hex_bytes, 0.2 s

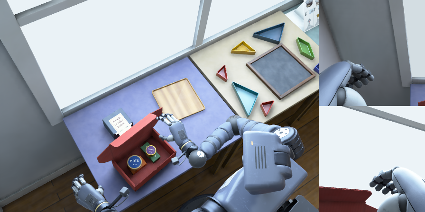R 42 1301 621, -65 60 46, -10 -67 73, 70, tips 15 4 125, 21 89 126, 4 89 126, -13 90 122, -28 92 108. L -229 1241 353, -16 79 60, 83 43 -35, 70, tips 15 -4 125, 21 -89 126, 4 -89 125, -12 -90 122, -28 -91 109. Base. Camera 1603, 2 87 49, 100 -3 0

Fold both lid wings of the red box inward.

6BD84C85B8718849A946D80080080080080080080080080080080080080080080081C83195B7FD807667451800800800800800800800800800800800800800800800800800800
